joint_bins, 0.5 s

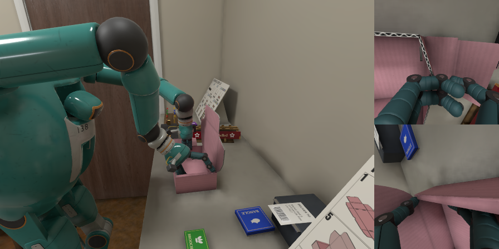R joints 108 29 -127 108 36 -64 -34, 522 -99 45, 72 -11 -69, -66 20 -72, 55, tips 0 -43 145, 12 29 146, -12 29 146. L joints 78 36 -76 84 72 -88 -23, 487 118 26, 3 17 -98, -5 98 17, 0, tips 0 31 129, 12 22 94, -12 23 90. Torso joints 482. Base. Camera 430 -647 425, 8 94 -33, 100 -9 -2

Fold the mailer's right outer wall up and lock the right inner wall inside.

125 128 136 128 132 120 141 79 128 128 128 128 128 128 128 128 128 128 128 128 129 128 128 129 0 128 128 128 128 128 128 128 128 128 128 128 128 128
